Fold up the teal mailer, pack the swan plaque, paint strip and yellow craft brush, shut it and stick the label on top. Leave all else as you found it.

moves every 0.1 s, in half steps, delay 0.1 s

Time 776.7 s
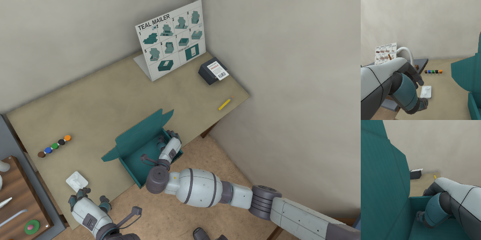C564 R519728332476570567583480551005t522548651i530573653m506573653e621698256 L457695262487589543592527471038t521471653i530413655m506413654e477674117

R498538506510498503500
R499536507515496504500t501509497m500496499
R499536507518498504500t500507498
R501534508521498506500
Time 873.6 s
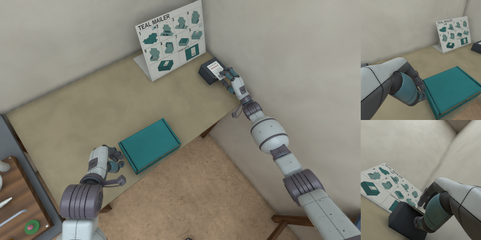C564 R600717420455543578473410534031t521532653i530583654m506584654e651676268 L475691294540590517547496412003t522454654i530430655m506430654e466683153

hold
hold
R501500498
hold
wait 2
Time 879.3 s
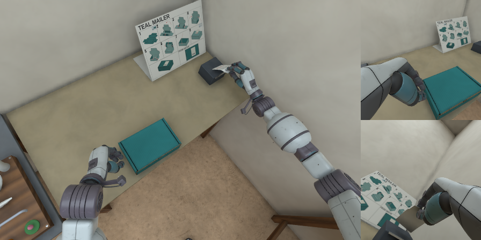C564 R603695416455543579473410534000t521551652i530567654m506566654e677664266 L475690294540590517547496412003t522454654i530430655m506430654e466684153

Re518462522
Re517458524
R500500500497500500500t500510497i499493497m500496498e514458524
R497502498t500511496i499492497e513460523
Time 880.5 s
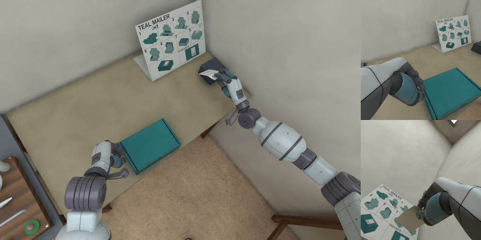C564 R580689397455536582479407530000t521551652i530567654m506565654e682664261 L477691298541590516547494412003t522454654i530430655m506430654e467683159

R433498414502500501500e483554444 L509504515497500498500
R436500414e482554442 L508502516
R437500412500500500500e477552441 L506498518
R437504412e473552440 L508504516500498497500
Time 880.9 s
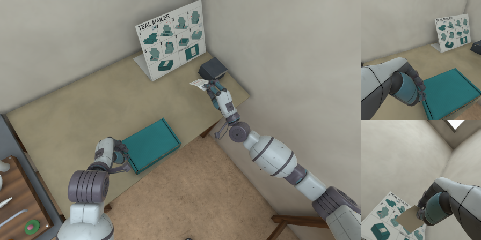C564 R566688379456535583479406528000t521551652i530567654m506565654e678676249 L479691302542589514547492412003t522454654i530430655m506430654e468682163

R435502411e470548441 L509502517500498497500
R437502412500500500500e469544442 L510502516498500499500
R437502412e466542443 L509502515498500499500
R437502412499502502500e465540444 L506502515
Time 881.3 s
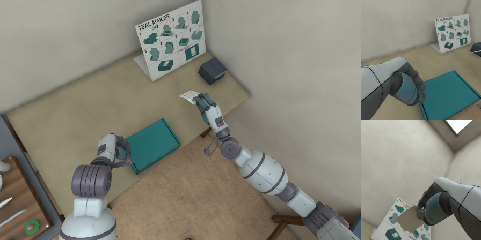C564 R551688358457536583479407529000t521551652i530567654m506565654e669689233 L481692305544589514547490412003t522454654i530430655m506430654e470682167

R435502411e464538446 L508502516498500499500
R437502412500500500500 L508500516498500499500
R437504412 L508502516
R436502414500500500500 L508502516498498499500
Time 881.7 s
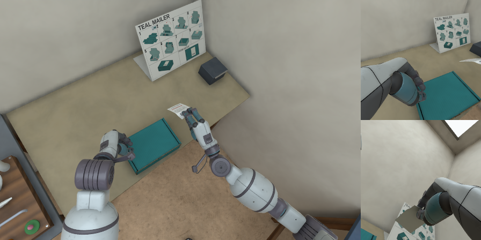C564 R539689341457536583479407530000t521551652i530567654m506565654e664696224 L483692308545589513547489413003t522454654i530430655m506430654e471682170

R436504416 L509502517
R438504420498500499500e459522455 L509502517500500497500
R438508430e459518465 L508502516500500497500e497490513
R438512443e455518472 L508500516498500499500e487484513
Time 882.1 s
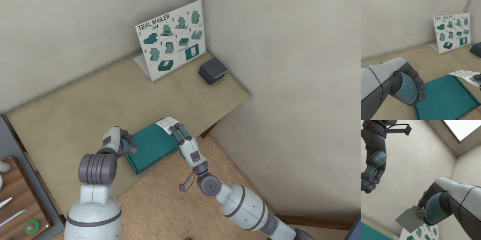C564 R525689324458537583479407531000t521551652i530567654m506565654e654701213 L484693312546588512548487413003t522454654i530430655m506430654e472681173

R439518457500500500500e454516481 L508502516498500499500e484482513
R442520467e453514488 L508504516497500498500e487484513
R451522479e462510496 L508502516e493488512
R464528484e473506499 L508500516500498497500e500492513
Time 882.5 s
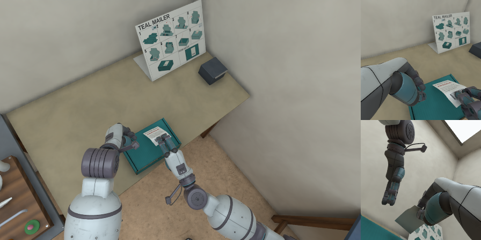C564 R512692313458537583479407531000t521551652i530567654m506565654e645705208 L486693315547588511547485413003t522454654i530430655m506430654e470677176

R479532491e489502504 L510504516e500492513
R492532497e499500507 L510500516498500499500e493486515
R501532498e505498507 L508500516498500499500e489482514
R504532498e508498506 L505502517e487482513
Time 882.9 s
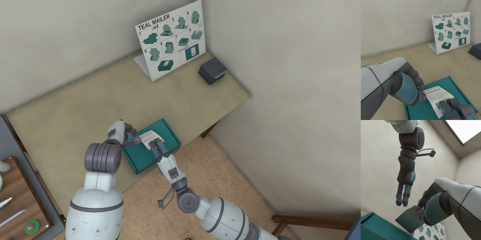C564 R507699311458537583479407531000t521551652i530567654m506565654e641706209 L488693319548587510548484414003t522454654i530430655m506430654e469675179

R504530495e508498503 L506502515498498499500e494488513
R504526495e506498502 L508502516
R502516497e504500501 L507502511500500497500
Re502500501
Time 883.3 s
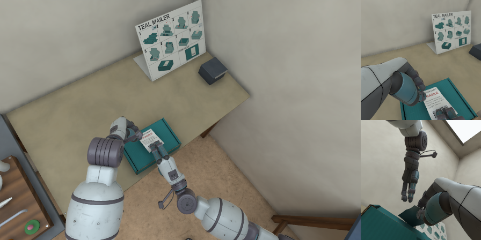C564 R508705310458537583479407531000t521551652i530567654m506565654e643705209 L490694322549587509548482414003t522454654i530430655m506430654e468672182

L500500500500500500500
R498498499
L500500500
hold
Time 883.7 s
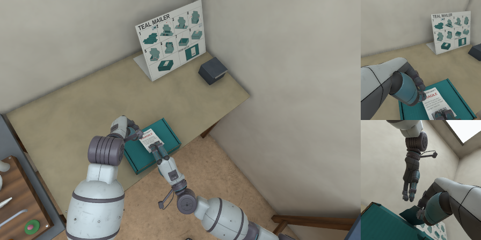C564 R508705310458537583479407531000t521551652i530567654m506565654e643705210 L490693323549586509548482414003t522454654i530430655m506430654e468672183

hold
R499502502 L500500500
hold
hold
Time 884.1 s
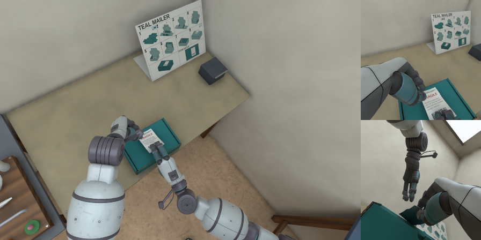C564 R508706310458537583479407531000t521551652i530567654m506565654e643705210 L490694323549586509548482414003t522454654i530430655m506430654e468672183

hold
L518516506
L534532514
L544542519
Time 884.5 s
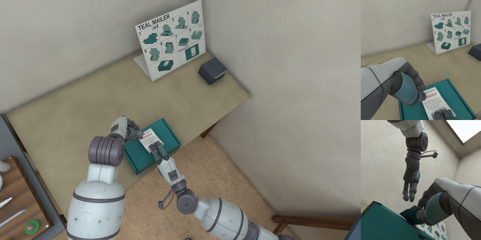C564 R508706310458537583479407531000t521551652i530567654m506565654e643705210 L491695323549586510548482414003t522454654i530430655m506430654e469673183

L538538520
L532536515
L521532509
L509526505
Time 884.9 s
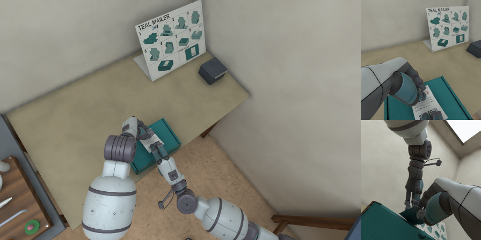C564 R508706310458537583479407531000t521551652i530567654m506565654e643705210 L499703327550586509548482414003t522454654i530430655m506430654e475675186

L502520501
L501520498
L500520500
L500516500
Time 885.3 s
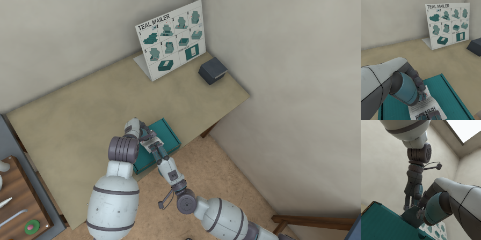C564 R508706310458537583479407531000t521551652i530567654m506566654e643705210 L500708327549586509548482414003t522454654i530430655m506431654e477677186

Lm499497502
Lm499496503
Lm499495504
Rt501510497i500494498m500495498
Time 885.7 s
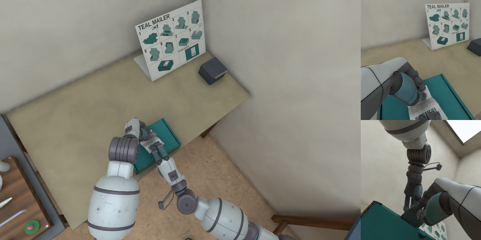C564 R508706310458537583478407531000t521551652i530566654m506566654e643705210 L500708328549587510548483414002t522454654i530430655m506434652e477677186

Rt500503499i500498499m500498499 Lm499494504
Rt500499500i500501500m500501500 Lm499493505
Lm499492505
Rt500499500i500501500m500501500 Lm499491505
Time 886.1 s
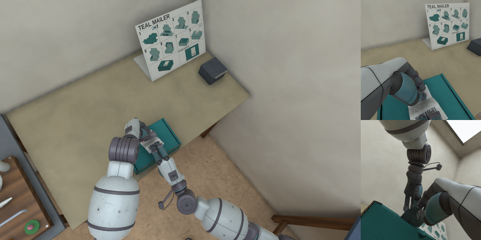C564 R508706310458537583478407531000t521549652i530567654m506567655e643705210 L500708328549587510548483414002t522454654i530430655m506434653e477677186

Ri500501500
Rt500497500i500503500m500503500 Lm499490505
Rt500492500i500506500m500507499 Lm499489505
Rt500490501i500506501m500507500
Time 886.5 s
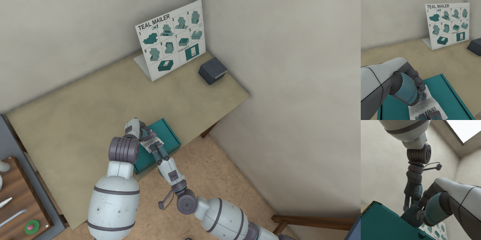C564 R508706310458537583479407531000t521548652i530569654m506569655e643705210 L500708328549587510548483414002t522454654i530430655m506434653e477677186

Rt500491501 Lm499488506
Rt500493501i500502501
Ri500501500 Lm499487506
Ri500501500
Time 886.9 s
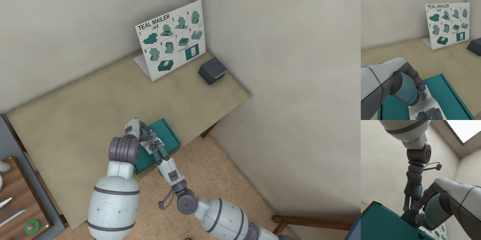C564 R508706310458537583479407531017t522537653i530575655m506575654e643705210 L500708328549587510548483414002t522454654i530430655m506433653e477677186

Rt499500500 Lm499486506
Rt500501500
Rt500502500 Lm499485506
Rt500502500
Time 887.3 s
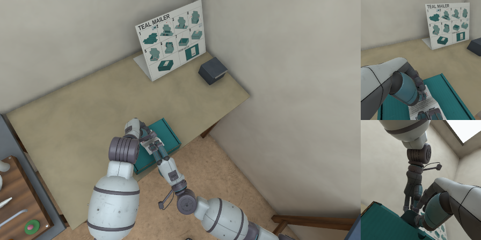C564 R508706310458537583479407531019t521536653i530575655m506575655e643705210 L500708327549587510548482414002t522454654i530430655m506433654e477677186

Rt500503500 Lm498485506
Lm498484506
R499500504 L500514500
Rt499501500
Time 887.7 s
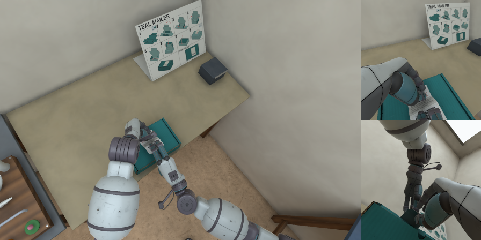C564 R508706310458537583479407531016t522539653i530575655m506575655e643705210 L500708327549587510548482414002t522454654i530430655m506432654e477677186

Lm499484507
R498502503 Lm499483507
hold
hold
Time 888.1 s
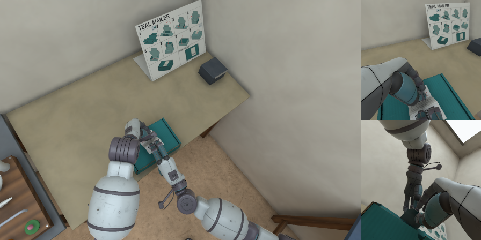C564 R508706310458537583479407531015t521540653i530575655m506575655e642705210 L500708327549587510548482414003t522454654i530430655m506432654e477677186

R507504491t499500499
R517506478 Lm499482507
R525506469
R530504465t500501500
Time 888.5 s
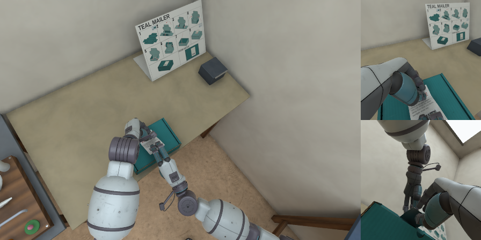C564 R510706308458537583479407531015t521540653i530575655m506576655e644705208 L500708327549587510548482414003t522454654i530430655m506432654e477677186

R543500462t501500501e550488476
R557498461e564482474 L499512502m499482507
R570492469496498499500e577476474 L500494500
R580486482491496498500e584470477 L504478495m499482507
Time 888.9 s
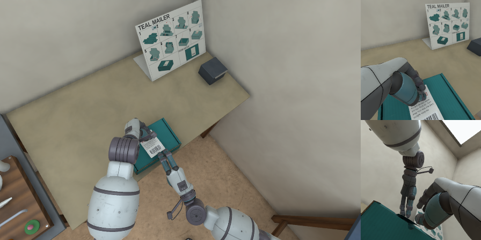C564 R519706300458537583478407531015t521540653i530575655m506576655e655702202 L500708327549587509548482414003t522454654i530430655m506431654e477676186

R589476504490494497500e591462488 L519480476
R595470522487494494500e594454498 L533492455m499495502
R599468530484492495500 L529510457m500512496
R599466530484490495500 L516518477m501516494
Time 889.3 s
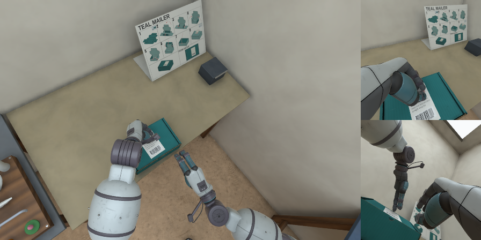C564 R537702299456545578475411537015t521540653i530575655m506576655e674695199 L504705322549587510548482414012t522454654i530430655m505413661e476679182

R599468533482490494500 L507528495m501513495
R591470534483492492500 L503532500m501506497
R555482521491496495500 L500522500
R518496506 L500512497
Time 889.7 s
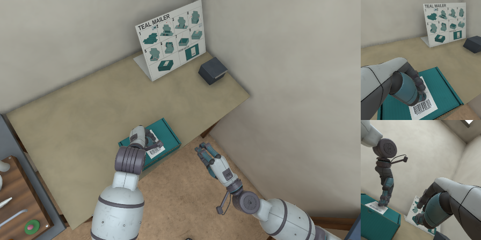C564 R560694307453557567467418547015t521540653i530575655m506576655e699676208 L506708320549587510548483414002t522454654i530430655m506432653e477681179

R500502500 L501490496
L505472491m499497503e489492501
L520470472e488502483
L536488452m500499500
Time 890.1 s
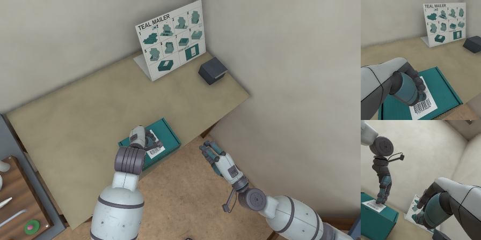C564 R560694307453557567468418547015t521540653i530575655m506576655e698676207 L506705318549587510548482414003t522454654i530430655m506430655e475680178

L533514455m500500499
L516520477
L502528494
L500532500
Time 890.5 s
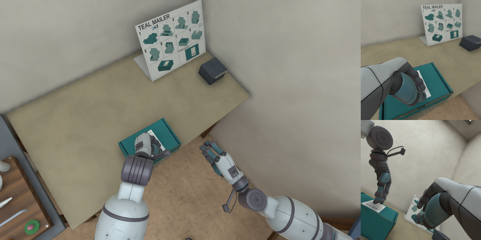C564 R561694307453557567468418547015t521540653i530575655m506576655e698676207 L512706311549587510548483414003t522454654i530430655m506430654e476684173

L499520502
hold
hold
Lm500497503
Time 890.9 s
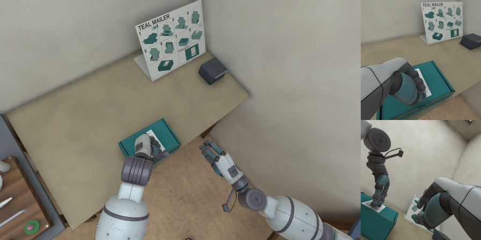C564 R561695307453557567468418547015t521540653i530575655m506576655e698676207 L511709312549586510548483414002t522454654i530430655m506433652e477684172

L501512498m500496503
hold
Lm500495504
Lm499494504
R500500500
Lm499493505
Lm499492505
Lm499491505
hold
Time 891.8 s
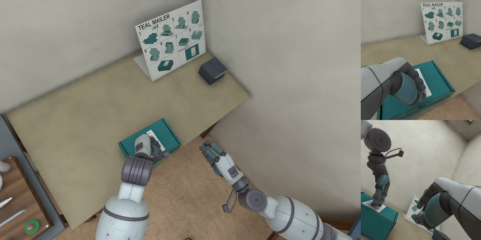C564 R561695306453557567468418547015t521540653i530575655m506576655e698676207 L511709311549587510548483414002t522454654i530430655m506433654e477684172

Lm499490505
Rt500497500i500503500m500503500 L501498498t500502500i500497500m499487505
Rt500494500i500507500m500507500 L501474498t500506500i500494500m499482505
Rt500491500i500510500m500510500 L495454491502498501500t500509500i500491500m500478503
R500498500t500489500i500511500m500511500 L481444475505496509500t500511500i500490500m501485499
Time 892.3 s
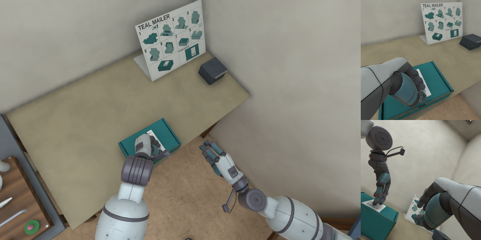C564 R561695307453557567468418547024t521536654i530580655m506581654e699676207 L511705311549587509548482414015t522458654i530426655m505419658e477684172

Rt500489500i500511500m500510500 L466454453510494516500t500511500i500489500m501495497
Rt500489500i500510500m500510500 L455464431515490522500t500511499i500489500m500498497e463504427
Rt500489500i500510500m500510500 L446470419517488526500t500511499i500489500m500497498
L445470418518488529500t500511500i500489500m500493500
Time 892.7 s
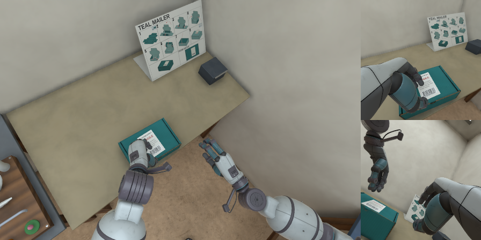C564 R561694307453557567468418547051t521522654i530594655m506594655e699676207 L503696300536591520555497416040t522471653i530412655m506410655e471684163

L444472420516488528500t500510500i500490500m500492500
L445474421516488528500i500494500m500494500
L446474419518488529500
L445474418518488529500e477494400
